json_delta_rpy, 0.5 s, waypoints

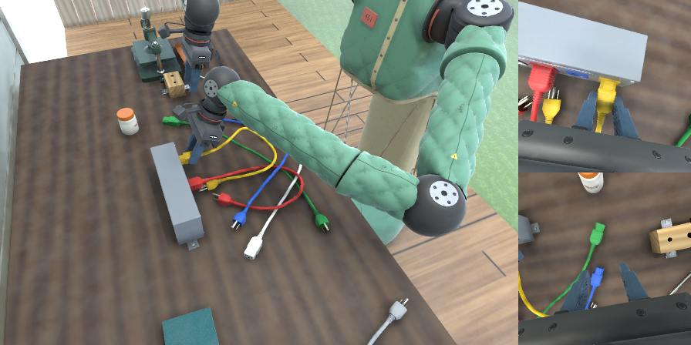R 716 -153 123, 25 -5 -97, -18 -98 0, 46. L 818 41 50, 45 -9 -89, -19 -98 0, 25. Camera 1037 682 712, -37 -56 -74, -84 54 1

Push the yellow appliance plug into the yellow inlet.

{"right": {"position": {"x": 0.3, "y": 0.4, "z": -0.4}}, "left": {"position": {"x": 5.4, "y": -0.8, "z": -0.4}, "grip": 0.13}}
